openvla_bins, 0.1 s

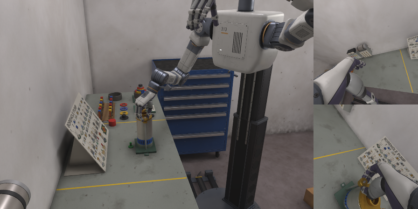R -61 68 1356, 1 92 38, -84 22 -50, 16, tips 12 31 124, 23 65 125, 6 60 124, -10 42 56, -22 41 51. L 148 -254 839, 1 92 39, 79 -24 56, 96, tips 15 12 123, 21 -106 124, 4 -106 125, -13 -107 122, -28 -104 102. Base. Camera 1589, -1 -92 -39

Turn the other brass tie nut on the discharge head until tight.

128 128 129 129 133 130 3 128 128 128 128 128 128 128 128 128 128 128 128 128 128 128 128 128 128 128 128 128 255 128 128 128 128 128 128 128 128 128 128 128 128 128 128 128 128 128 128
